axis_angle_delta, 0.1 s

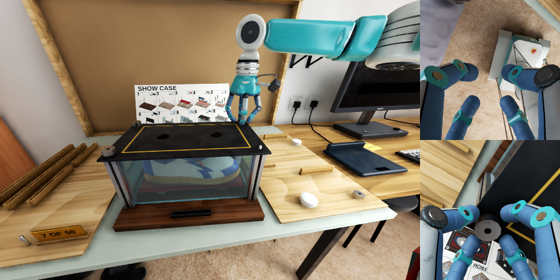R 459 -356 196, 0 0 -100, 62 79 0, 32, tips 0 -23 123, 22 0 123, 0 22 123, -23 0 123. L 365 333 312, 1 0 -100, 84 -54 1, 34, tips 0 24 123, 24 0 123, 0 -24 123, -23 0 123. Base. Head -32 29. Camera 153 -48 350, 74 -47 -48, -53 -85 0

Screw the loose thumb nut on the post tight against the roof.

right position: 0.0 -0.1 -0.1; rotation: 0.01 0.00 1.00 26.2; gripper: 3.2; thumb: 0.0 0.0 0.0; index: 0.0 0.0 0.0; middle: 0.0 0.1 0.0; ring: 0.0 0.0 0.0
left position: 0.0 0.0 0.0; gripper: 3.4; thumb: 0.0 0.0 0.0; index: 0.0 0.0 0.0; middle: 0.0 0.0 0.0; ring: 0.0 0.0 0.0
base: 0.0 0.0 0.0
head: 0.1 0.0
